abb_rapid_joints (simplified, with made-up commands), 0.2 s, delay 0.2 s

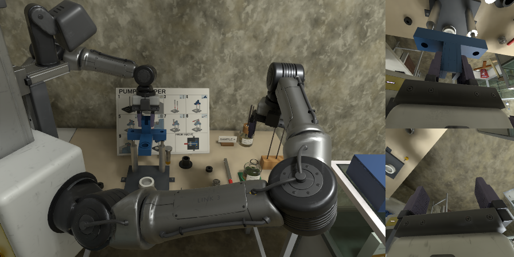R joints 148 67 -130 96 112 -103 24, 444 -468 358, 0 0 -100, 0 -100 0, 94. L joints 114 13 -108 88 130 -78 95, 486 -23 246, -23 -13 -96, 50 -87 0, 33. Torso joints 256. Base. Camera -232 -535 763, 78 35 -52, 44 -90 6
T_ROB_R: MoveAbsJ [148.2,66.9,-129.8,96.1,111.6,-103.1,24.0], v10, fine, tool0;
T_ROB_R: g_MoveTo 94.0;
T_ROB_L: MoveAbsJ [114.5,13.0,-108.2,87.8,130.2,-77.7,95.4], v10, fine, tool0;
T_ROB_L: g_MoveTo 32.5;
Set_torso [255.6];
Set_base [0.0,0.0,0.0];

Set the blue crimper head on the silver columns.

T_ROB_R: MoveAbsJ [148.1,67.0,-129.8,96.1,111.6,-103.0,24.0], v10, fine, tool0;
T_ROB_L: MoveAbsJ [112.5,12.9,-109.8,88.8,128.7,-75.0,95.3], v80, fine, tool0;
T_ROB_L: g_MoveTo 0.0;
Set_torso [256.7];
